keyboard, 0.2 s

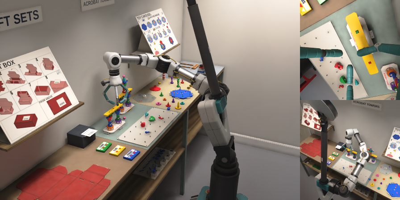R -190 862 1840, 6 100 -7, -16 8 98, 35, tips 0 -24 167, 21 12 168, -21 12 168. Camera 1002, 0 40 91, 100 0 0

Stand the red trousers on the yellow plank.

> d16 f7 w7 k1 e8 l2
